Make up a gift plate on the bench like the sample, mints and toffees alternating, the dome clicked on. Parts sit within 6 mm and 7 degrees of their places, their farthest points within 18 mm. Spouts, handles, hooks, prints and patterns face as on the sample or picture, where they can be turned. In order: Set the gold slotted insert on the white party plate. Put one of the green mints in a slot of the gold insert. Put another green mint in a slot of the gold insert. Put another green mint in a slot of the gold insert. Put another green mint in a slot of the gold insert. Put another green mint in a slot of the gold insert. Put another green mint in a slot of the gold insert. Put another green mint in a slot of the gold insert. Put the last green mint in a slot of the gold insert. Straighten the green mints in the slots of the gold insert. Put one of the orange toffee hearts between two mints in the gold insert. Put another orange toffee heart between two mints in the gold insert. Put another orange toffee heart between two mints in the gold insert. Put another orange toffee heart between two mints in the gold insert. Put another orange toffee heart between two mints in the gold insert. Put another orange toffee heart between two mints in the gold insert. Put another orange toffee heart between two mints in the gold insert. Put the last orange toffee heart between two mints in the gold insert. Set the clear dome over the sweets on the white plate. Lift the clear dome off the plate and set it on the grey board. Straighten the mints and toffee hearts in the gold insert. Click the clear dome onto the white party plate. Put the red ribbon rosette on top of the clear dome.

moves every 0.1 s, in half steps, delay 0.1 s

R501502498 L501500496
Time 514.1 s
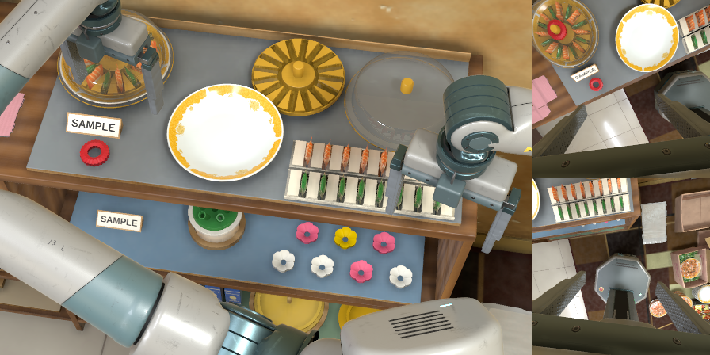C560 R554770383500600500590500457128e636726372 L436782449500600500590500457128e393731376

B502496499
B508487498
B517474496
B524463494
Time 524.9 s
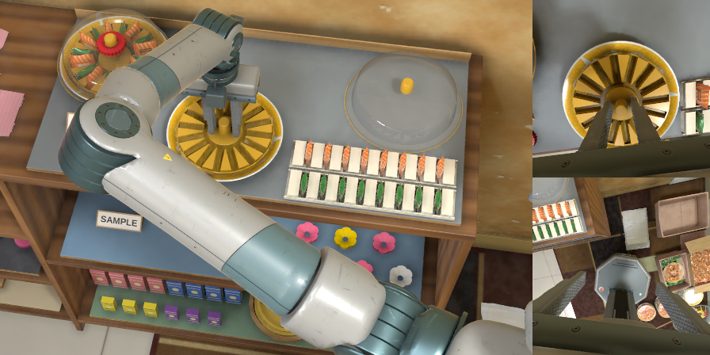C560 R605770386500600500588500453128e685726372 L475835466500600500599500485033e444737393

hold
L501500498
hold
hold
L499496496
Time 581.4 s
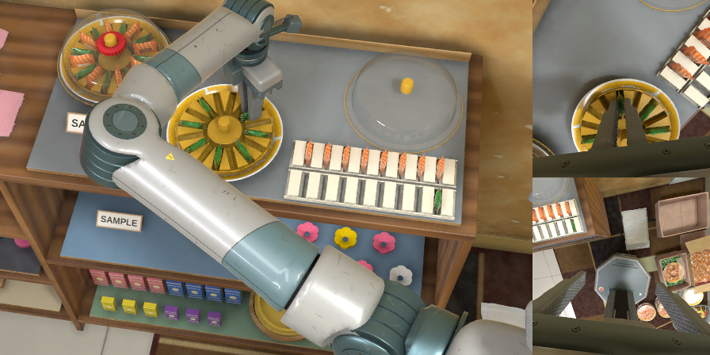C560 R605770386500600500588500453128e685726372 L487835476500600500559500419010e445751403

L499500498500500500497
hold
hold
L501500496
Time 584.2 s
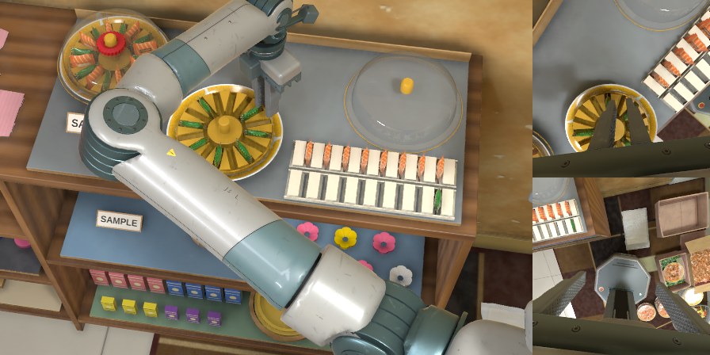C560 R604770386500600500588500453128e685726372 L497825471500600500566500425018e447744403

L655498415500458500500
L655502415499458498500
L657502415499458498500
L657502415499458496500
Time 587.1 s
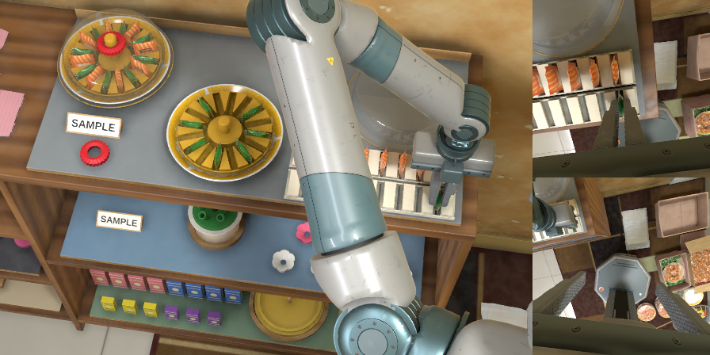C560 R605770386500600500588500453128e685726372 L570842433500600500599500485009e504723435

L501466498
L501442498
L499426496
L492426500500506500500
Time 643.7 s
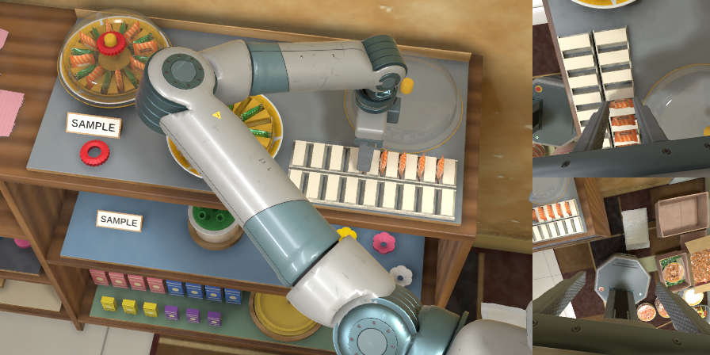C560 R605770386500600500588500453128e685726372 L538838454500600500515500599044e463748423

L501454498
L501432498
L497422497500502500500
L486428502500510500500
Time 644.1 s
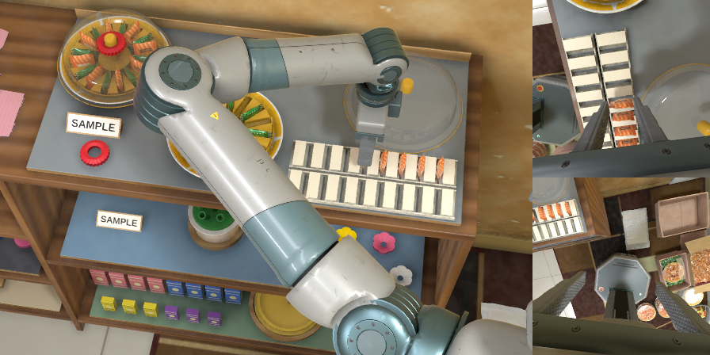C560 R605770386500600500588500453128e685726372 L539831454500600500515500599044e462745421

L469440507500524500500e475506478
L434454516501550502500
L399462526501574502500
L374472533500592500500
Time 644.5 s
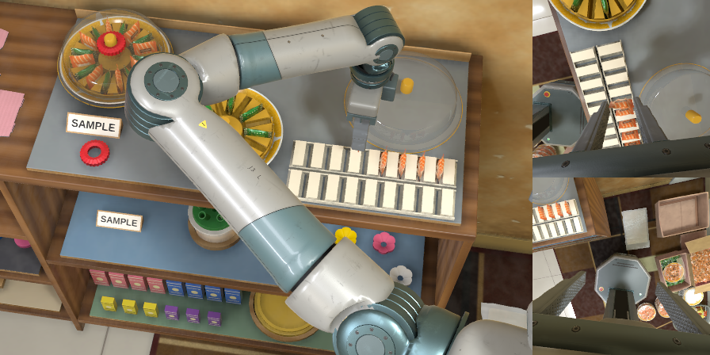C560 R605770386500600500588500453128e685726372 L532821456500600500532500595044e455749415

L362486534500600500500
L360496535501602502500
L363502536501602504500
L365502536501600504500
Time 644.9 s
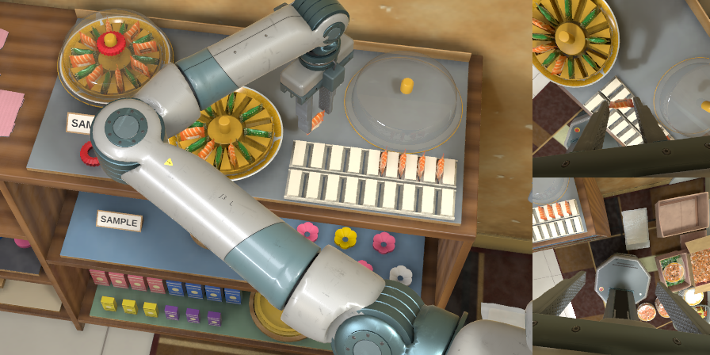C560 R604770386500600500588500453128e685726372 L512818461501600500573499569044e446760407

L365502536501600504500
L363502536501600502500
L363502536501602502500
L363504536501600504500
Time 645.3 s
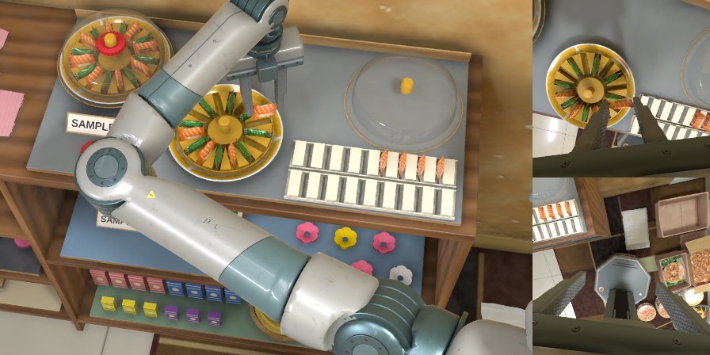C560 R605770386500600500588500453128e685726372 L487818468502600500599498511044e440774399

L365508536501600504500
L386512530501584504500e496510493
L415514522501564504500e496500493
L449512512501538504500
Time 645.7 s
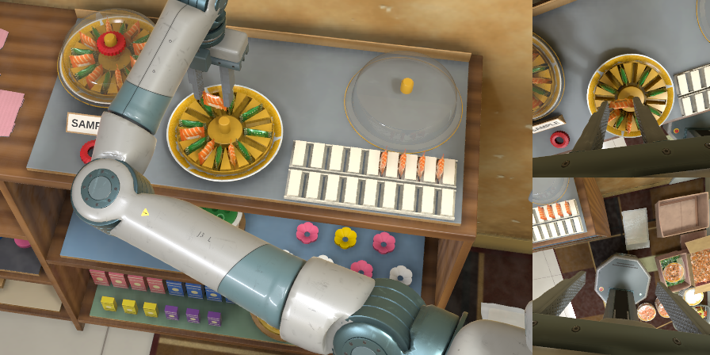C560 R604770386500600500588500453128e685726372 L466819474502600499591498459044e439778397

L474508505
hold
hold
hold
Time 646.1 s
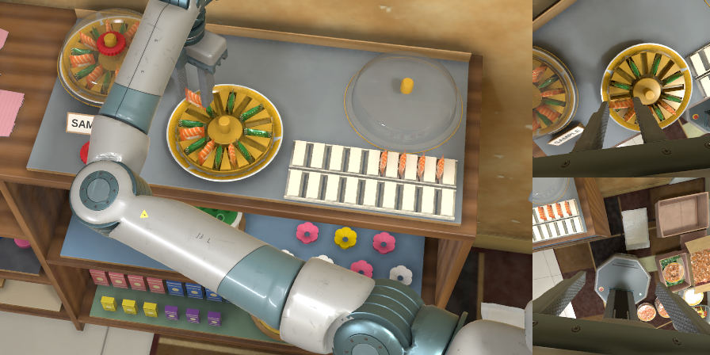C560 R605770386500600500588500453128e685726372 L462821475500600499585500448044e439778397

L501526498
L501548498
L501558498
L499548498502500499500
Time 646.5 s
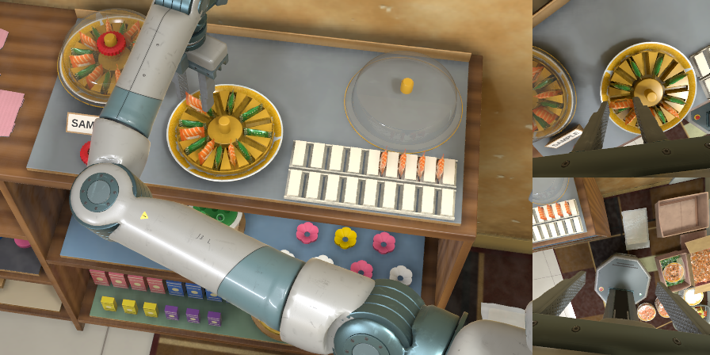C560 R605770386500600500588500453128e685726372 L462826475500600499585500448044e439780396

L499534498
L501522498
L501512498
L501506498
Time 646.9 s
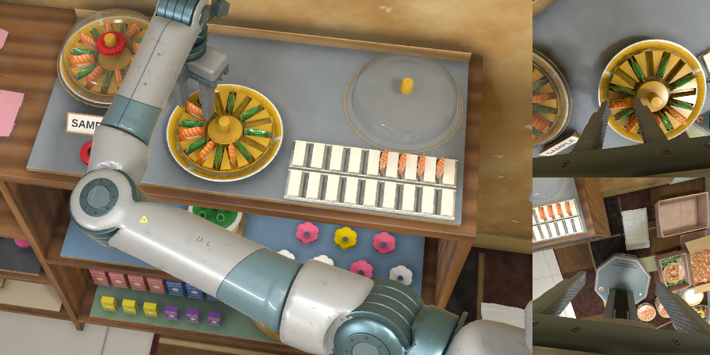C560 R605770386500600500588500453128e685726372 L462831475500600500585500448044e438782395

hold
L501502498500500500509
L501500498
hold
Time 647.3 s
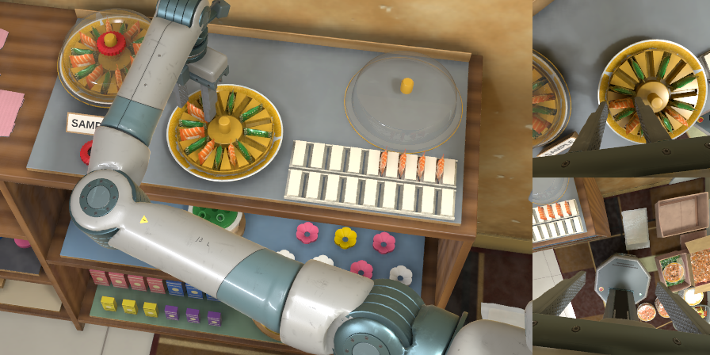C560 R605770386500600500588500453128e685726372 L462832475500600500585500448053e438782395

hold
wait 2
L499474496
L503452495500498500500
L517452493500490500500
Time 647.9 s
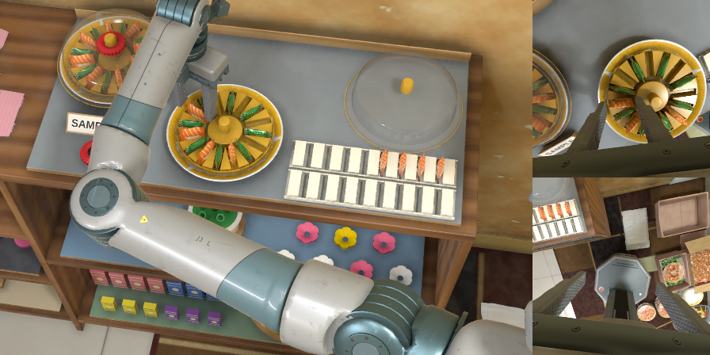C560 R604770386500600500588500453128e685726372 L462828475500600500586500448053e438781395

L538472487500476500500
L573490478500452500500
L605498468500430500500
L630498461500414500500
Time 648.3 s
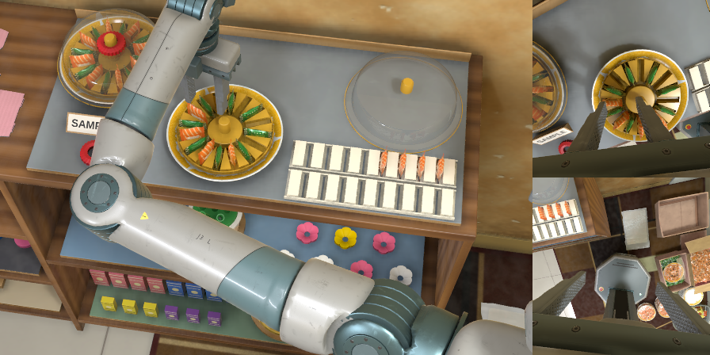C560 R604770386500600500588500453128e685726372 L471825473500600500595500469053e439779397

L642500458500408500500
L646500457499406498500
L646500457501404498500
L646500457501402498500e534420547
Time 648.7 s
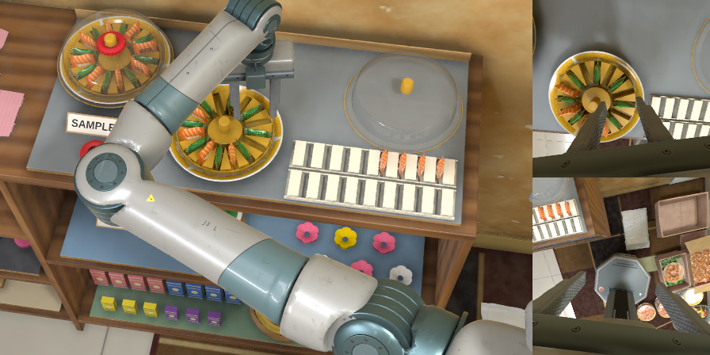C560 R605770386500600500588500453128e685726372 L495825467499600500598501521053e442770402

L649502454501402496500e546414554
L652502456499400496500e559408562
L654502455499400496500e573406569
L654504455499400496500
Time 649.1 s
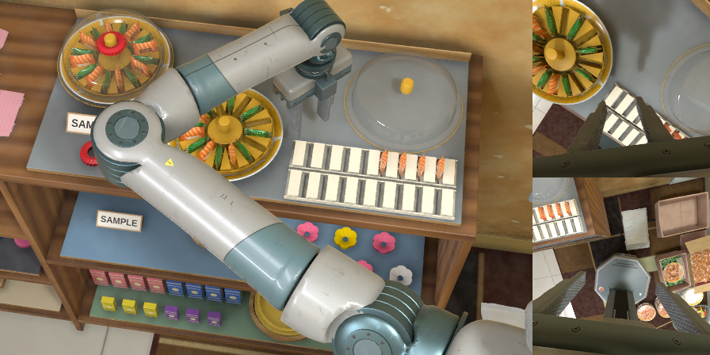C560 R605770386500600500588500453128e685726372 L519825460499600500571501571053e450755411

L654512455501400496500
L640522459501408498500
L611530467499428498500
L577536477499452496500
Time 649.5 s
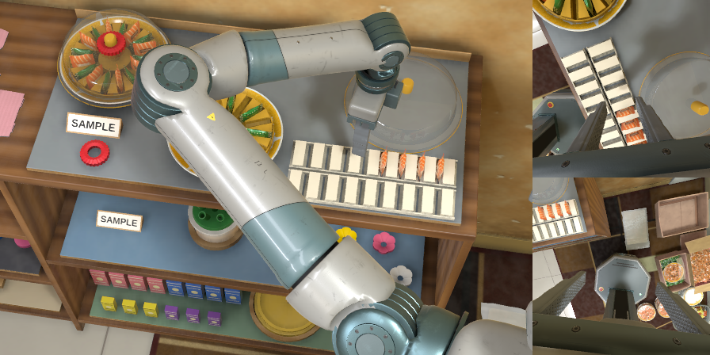C560 R605770386500600500588500453128e685726372 L542827454498600500526500597053e466741423

L540542487
L517546493e514512515
L503546497e507518510
L501538498e507514509
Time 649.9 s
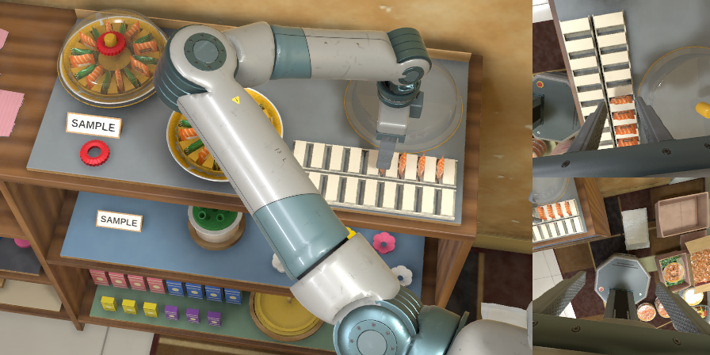C560 R604770386500600500588500453128e685726372 L547834453500600500515500599053e471741426

L501530498e506508507
L501518498e505506505
L501510498
hold
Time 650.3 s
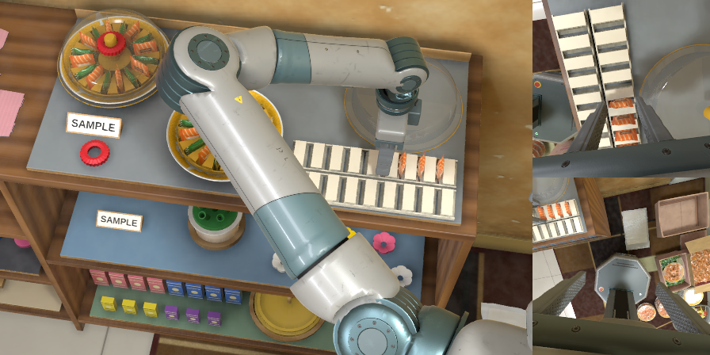C560 R605770386500600500588500453128e685726372 L547838453500600500515500599053e471743427

hold
hold
L501502498501498502497
hold
L499502498500500500497
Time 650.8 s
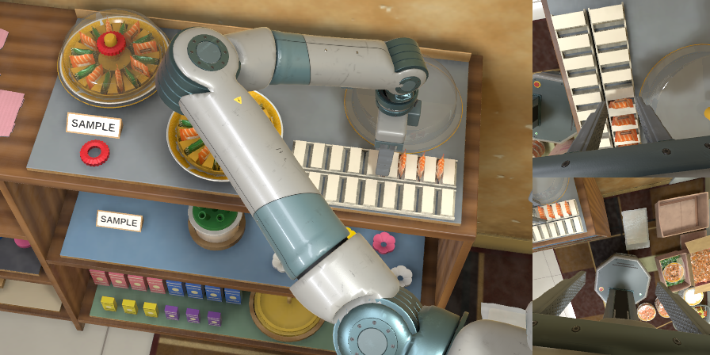C560 R605770386500600500588500453128e685726372 L547838453500600500515500599050e472743428

L499500498500500500500
L499500498500500500497
hold
L501500498500500500497
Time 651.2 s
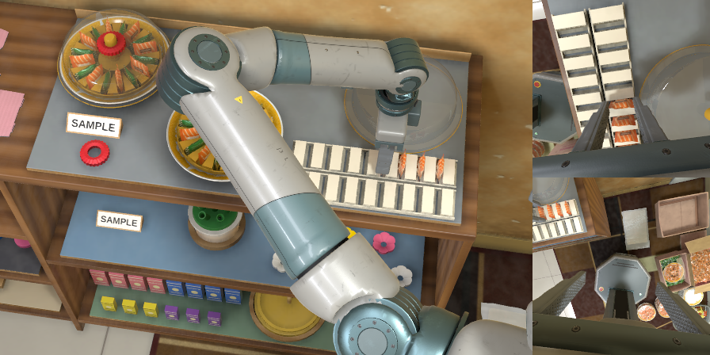C560 R604770386500600500588500453128e685726372 L547838453500600500515500599044e472743428

hold
hold
L501482496
L501458496
L501434498
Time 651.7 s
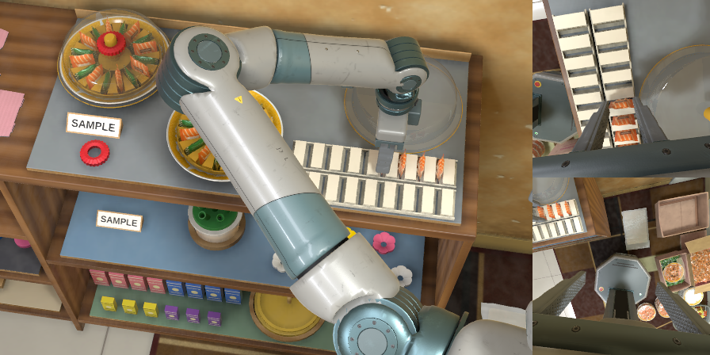C560 R605770386500600500588500453128e685726372 L547836453500600500515500599044e471742427

L499422498
L490428501500510500500e484484482
L477440506500524500500
L451454518500552500500
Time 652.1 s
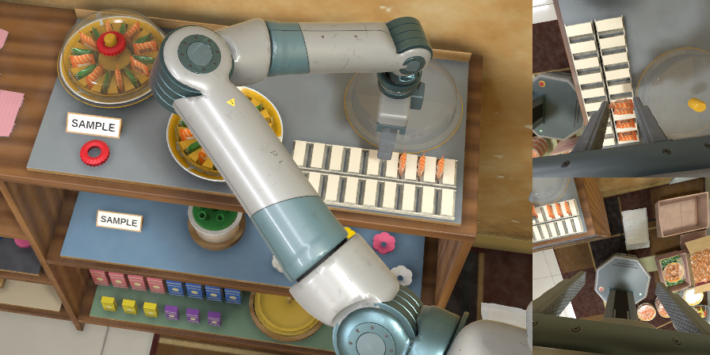C560 R605770386500600500588500453128e685726372 L546824453500600500520500598044e468739423

L423460528501580502500
L404470535501600502500
L396482537501610502500e437556460
L395492540501612502500
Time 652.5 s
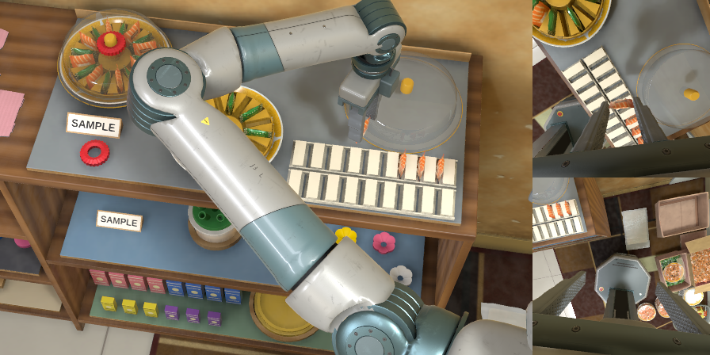C560 R604770386500600500588500453128e685726372 L532818459501600500564500577044e458746417

L395498540501612502500
L395500540501612502500
L395500540501612502500
L394502538501612502500
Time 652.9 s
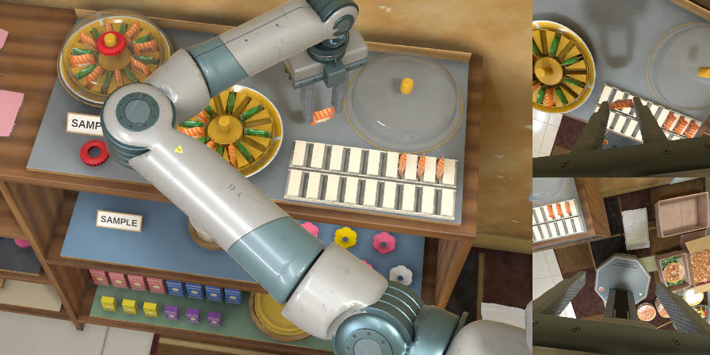C560 R605770386500600500588500453128e685726372 L514818465501600500597499523044e449756410

L393500540502610501500
L393502540501610502500
L393500540501610504500
L395502540501612504500
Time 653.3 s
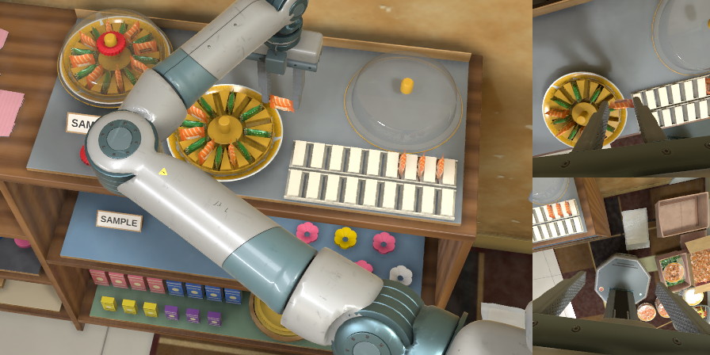C560 R604770386500600500588500453128e685726372 L496818472501600499592499461044e445763405

L395502540502612501500
L395506540502610501500
L399510539502606501500
L415512530501588504500
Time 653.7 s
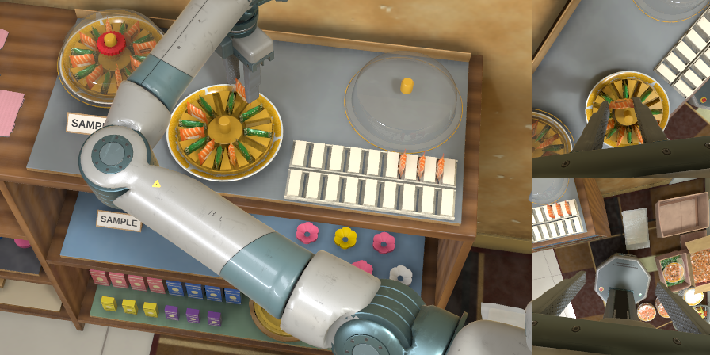C560 R604770386500600500588500453128e685726372 L479819479501600500551499414044e443767403

L438514522501564504500
L466510512501536504500
hold
L496500499502506501500
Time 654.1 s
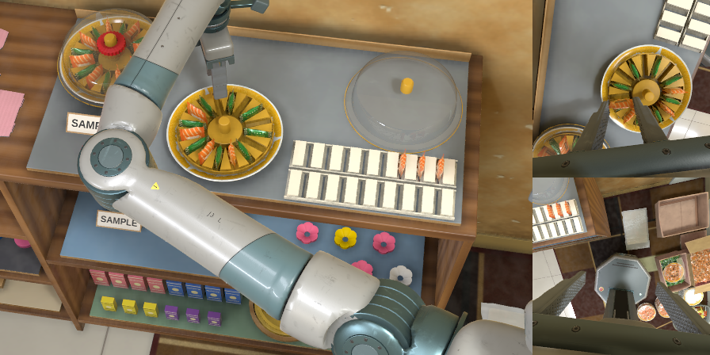C560 R605770386500600500588500453128e685726372 L471821482500600499525499403044e443768403

L499500498
hold
hold
L501524498
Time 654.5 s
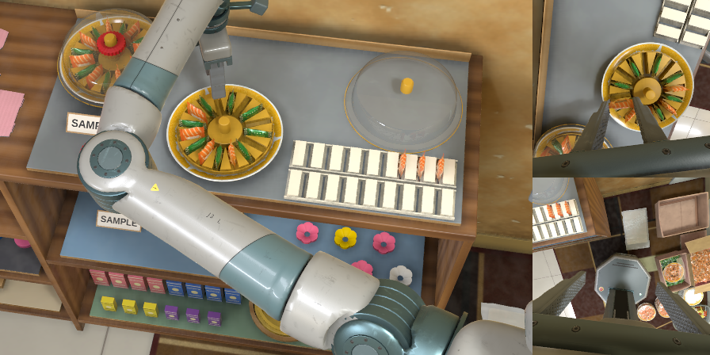C560 R605770386500600500588500453128e685726372 L471821482500600500524500403044e442768403

L501548498
L501558498
L499548498
L499534498
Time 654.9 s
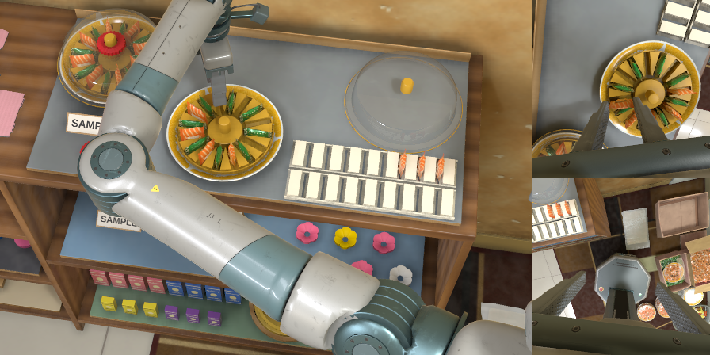C560 R605770386500600500588500453128e685726372 L471828482500600500524500403044e442770402

L501520498
L501512498
hold
hold
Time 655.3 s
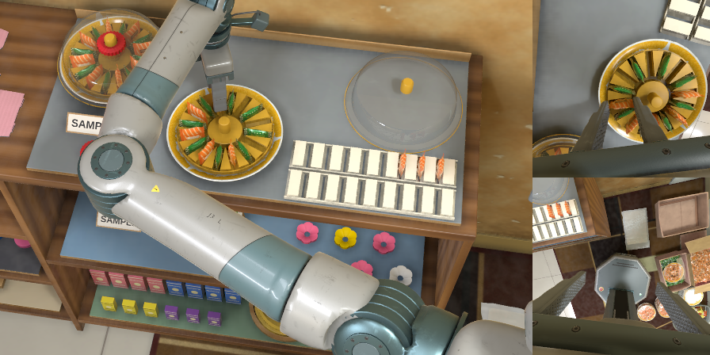C560 R605770386500600500588500453128e685726372 L471831482500600500524500403044e442771402

L501502496500500500509
hold
L501500496
hold
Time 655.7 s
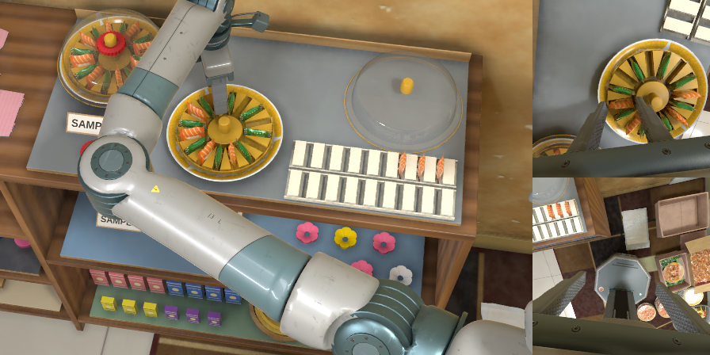C560 R605770386500600500588500453128e685726372 L471831482500600500524500403053e442771402

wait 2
L499474498
L503452497
L516450491500502500500
L537470483500504500500
L575490471500510500500
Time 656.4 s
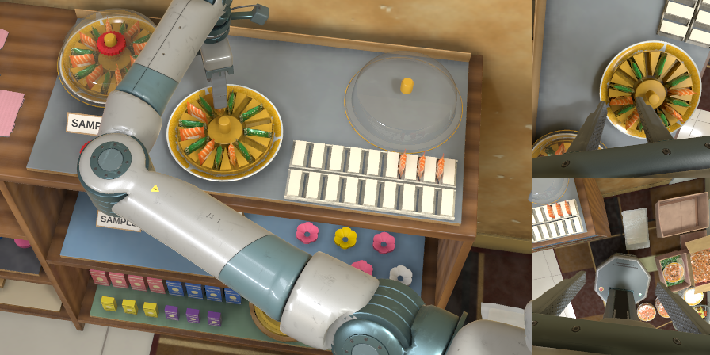C560 R604770386500600500588500453128e685726372 L472826482500600500524500403053e442770402

L611498459500514500500
L639500447500518500500e517466524
L651500439500520500500e526460532
L657502437499522498500
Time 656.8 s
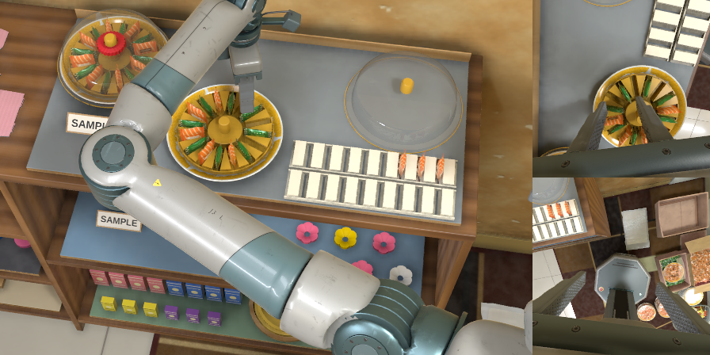C560 R605770386500600500588500453128e685726372 L490824476499600500516501401053e444765405

L659502437499522498500
L659502439499522498500
L659502437499520498500
L659502437498520499500e578422563
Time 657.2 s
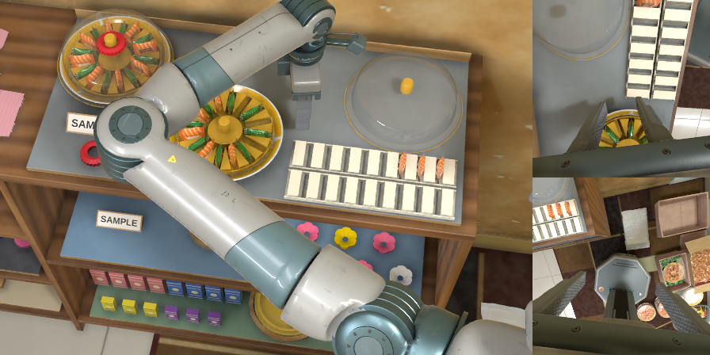C560 R605770386500600500588500453128e685726372 L513825467499600501505501400053e449757411

L657502437498520499500
L656510440497520497500
L648518442499520496500
L619528452499516496500e592460555
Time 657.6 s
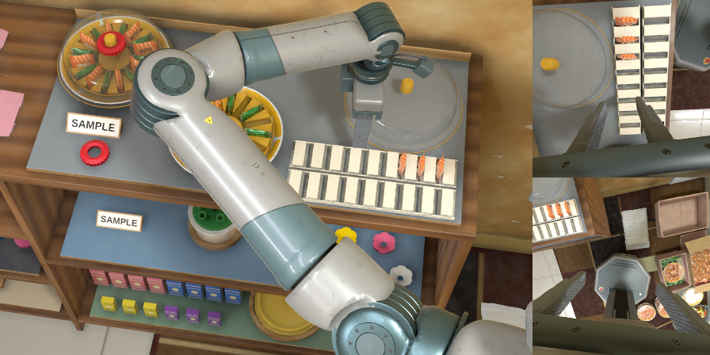C560 R605770386500600500588500453128e685726372 L538825458499600500493500400053e464744422

L585534464499512498500
L548542480e549488528
L522546490e531486514
L507546496e519492509
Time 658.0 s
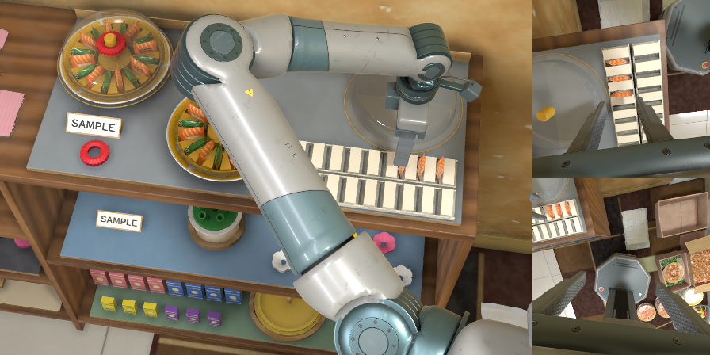C560 R605770386500600500588500453128e685726372 L555830452499600500486500401053e477739430

L503538497
L501530498
L501524498
hold
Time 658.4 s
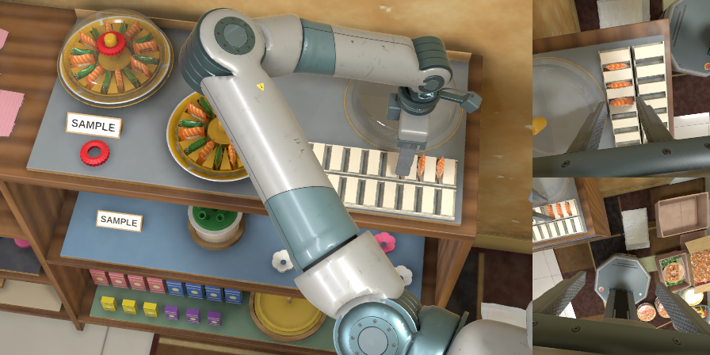C560 R605770386500600500588500453128e685726372 L556837452500600500485500401053e480738431

hold
hold
hold
L499500498502500499497
hold
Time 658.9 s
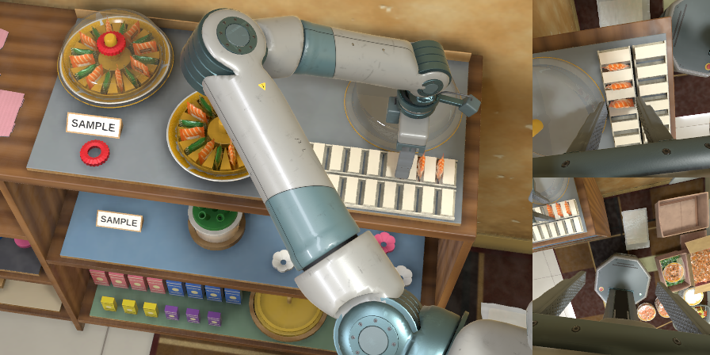C560 R605770386500600500588500453128e685726372 L556838452500600500485500401053e480739432

L499500498500500500497
L501500498500500500497
L501500498500500500497
L501502498500500500497
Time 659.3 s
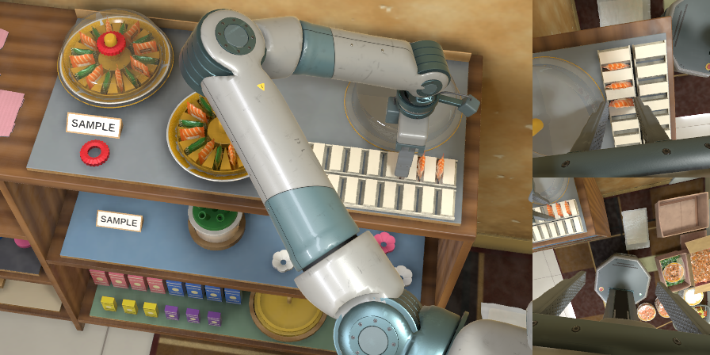C560 R605770386500600500588500453128e685726372 L555838452500600500485500401045e480739432

L501502498500500500497
hold
L499488498
L499466498
L501442498
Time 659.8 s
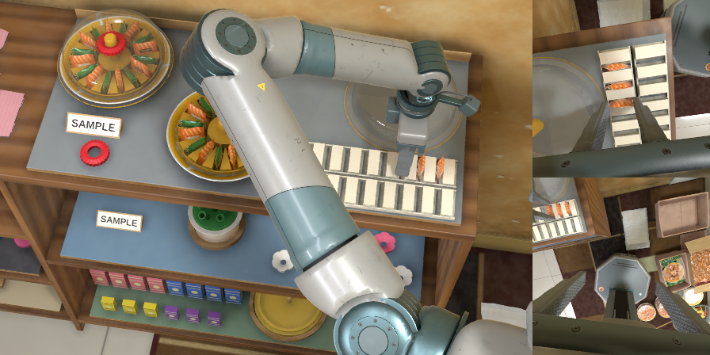C560 R605770386500600500588500453128e685726372 L555837452500600500485500401044e480738431

L501426496
L493424498500496500500
L477434500500488500500
L449448504500474500500e449502465
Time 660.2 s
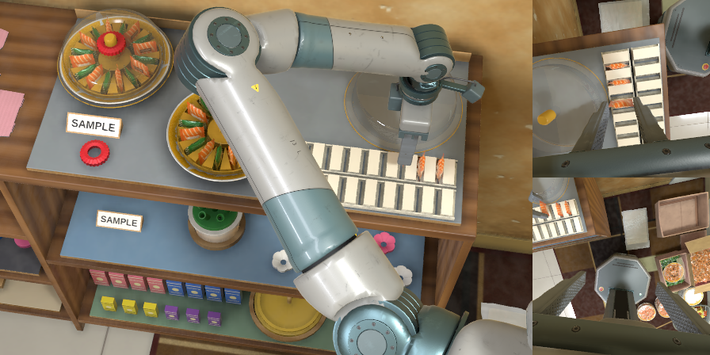C560 R605770386500600500588500453128e685726372 L555826452500600500486500401044e476734427

L411456508501456502500e420524452
L380468511501442502500
L361480514500432500500
L354492514500428500500
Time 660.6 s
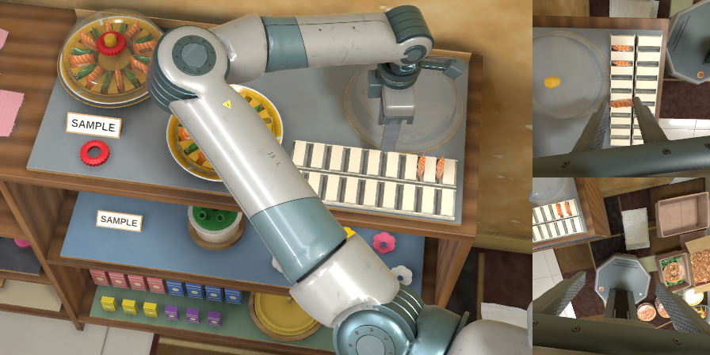C560 R604770386500600500588500453128e685726372 L540818454500600500511500401044e461740418

L352500514498426501500
L353502516499426502500
L353502516499426502500
L353504516501426504500
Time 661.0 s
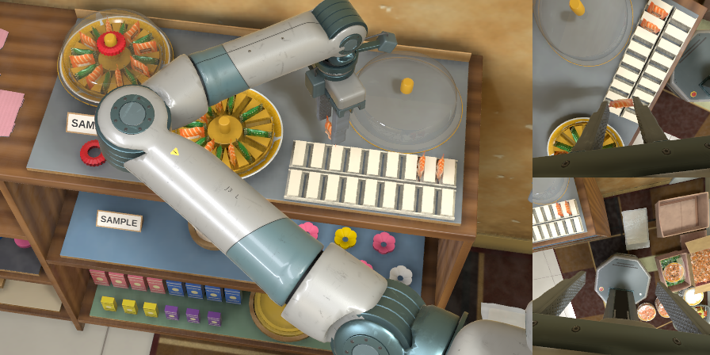C560 R604770386500600500588500453128e685726372 L516818456502600500551499414044e445760405

L354510514501428504500
L372514511501436504500e477608461
L403518509499452502500e485574469
L437514505499468504500
